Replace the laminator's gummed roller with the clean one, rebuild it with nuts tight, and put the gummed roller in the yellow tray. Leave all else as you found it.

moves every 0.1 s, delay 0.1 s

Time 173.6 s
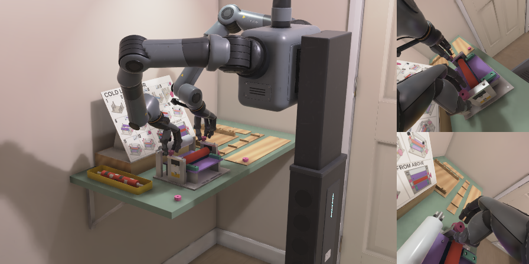C518 R504669758502600499544500590033t517522624i526571625m506571624r487540566e530550767 L472669715501600499456499410032t517478623i526429625m506429625r487460566e452563631

R500500501500446501500e502480495 L502499502501446501500e501486502
R500500500500446500500e507484503 L501498502501446501500
R500500499500450500500e510487507 L500499499500450501500e499515498
R500500499500469500500 L501500498500469502500
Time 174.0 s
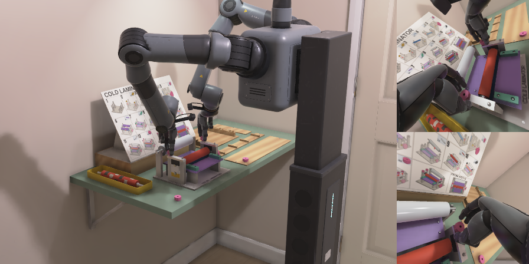C518 R504669758501600500466501594033t517522624i526571625m506571624r487540566e533543767 L472669716502600500534499406032t517478623i526429625m506429625r487460566e452561631

R500500499500489500500 L501501497500489502500
hold
hold
hold
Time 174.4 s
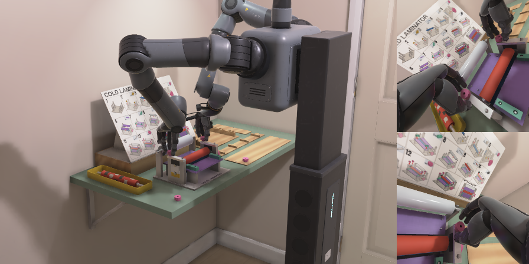C518 R504669758502600500457501590033t517522624i526571625m506571624r487540566e533542767 L471669715501600500543500410032t517478623i526429625m506429625r487460566e452564631

hold
L502499500
L502499500
hold
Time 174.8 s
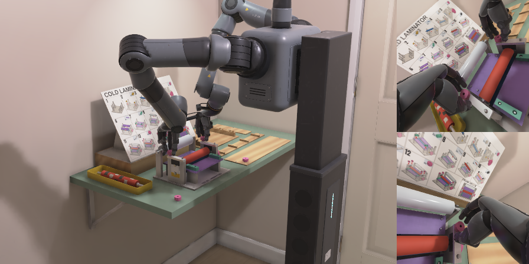C518 R504669758501600500457501590033t517522624i526571625m506571624r487540566e533542767 L472669716501600500543500410032t517478623i526429625m506429625r487460566e452564631

hold
hold
R500501500t500506500i499494500m500495500 L500501501t500495500i500505500m500506500
R499503500500501500500 L500503501500501500500t500491500
Rt500506500i499494500m500495500 L500503501t500496500i500505500m500506500
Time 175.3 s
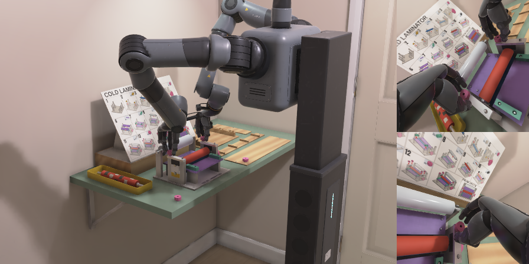C518 R504669758501600500457501590030t517523624i526570625m506570625r487540566e533542767 L472669716501600500543500410030t517477623i526430625m506430625r487460566e451564631

R499501500500501500500t500505500i500495500m500495500 Lt500497500i500505500m500505500
Rt501506498i500497499m500498499 L500500500500501500500t500501500i500500499m500501499
R500501500500501500500t502521492i499491496m500492496r500500498 L500500500t501484496i499507498m500507497r500500499
R499501500500502500500t504532486i499486494m500487493r500500497 L499500500500502500500t503472490i499512496m500513494r500500497
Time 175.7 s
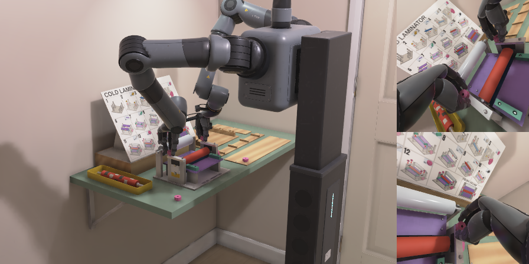C518 R504670758501600500459501591019t517528624i525564625m506564624r487540566e533543767 L472670716501600500542500409020t517472623i525435624m506435625r487460566e451564631

R499500500500506500500i499485495 L499500500500506500500t504467486i499515495m500516493
R498499501500525500500t506539481i498480493m500483492r500500497 L498500501500525500500t505465484i499516494m500517492r500500497
R498499502500544500500t507543476i498477491m500480490r500500497 L498500502500544500500t505464482i499518493m500518491r500500497
R498500502500553500500i498477490r500500497 L498500502500553500500t505462480m500519490
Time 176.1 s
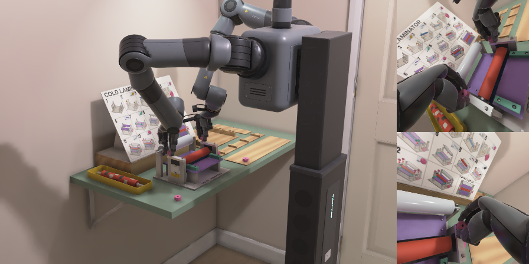C518 R503670757501600499484501599015t515531623i525562624m506563623r487540562e532548768 L472670716501600500517500401015t517469623i525437624m506437624r487459563e452562629

R499500503500555500500t508539480i498481492m500482492r500500497 L499500502500555500500r500500497
R500500503500555500500t509533484i499484493m500485493 L500500502500555500500t504466483i499516494m500516492
R501500503500555500500t509528488i499487495m500488494r500501497 L500500503500556500500t503470486i499514495m500514493r500499497
R501500502500555500500t508524491i499490496m500490496 L501500503499556499500t502473488i499512496m500513494
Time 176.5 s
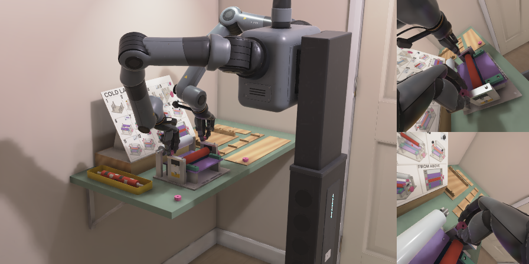C518 R503670757501600500552500586015t513532622i525562624m506564624r487540559e532556771 L472670716500600500448500414015t518468623i525437624m506437624r487459560e451562633

R501500502499555501500t506521493i499491497m500491496 L502500503499555500500t502475490i499511496m500511495r500499498
R502500503499556501500t505519494r500501499 L502500503500555500500t502476491i499510497r500499498
R502500502500556500500t505520493i499489496 L503500503500555500500r500499499
R502500502500556500500t505525491i499487496m500489496r500501499e519514517 L503500503499556500500
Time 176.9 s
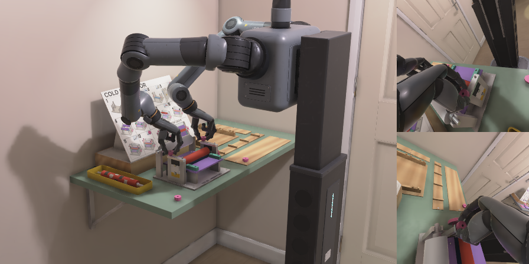C518 R503670757501600499598500520016t516531623i525563624m506564623r487541557e537566777 L471670716501600500402501480015t518469623i525437624m506438624r487458557e452565650

R503500501499556500500t505529488i499485495m500487495 L504500502499556500500t501474489i499511496
R503500501499555501500t506533485i499483494m500485494r500501500 L504500502500555500500t501472489i499512496m500512495
R503500500500556501500m500486493 L505500501500556500500t502470487i499513495m500513494
R503500499500556500500t506532486 L505499501500556500500t502468486i499515495m500514494
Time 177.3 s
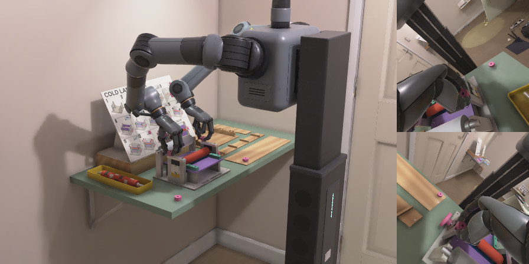C518 R503670758500600499581499442015t516531623i525563624m506563623r486543556e547571785 L471670716501600500419501558015t518469623i525437624m506438624r486458557e458567668

R503500499499556500500t506531487i499484494m500487494e541497520 L505499500499556500500i499514495
R503500498499555500500t506530487i499485494 L505500500499556500500
R503500498500555501500t505528488i499486495m500489495 L505500499500555500500t501469486
R502500498500556501500t505527489i499487495 L505499498500555500500t501471487i499514495m500513494
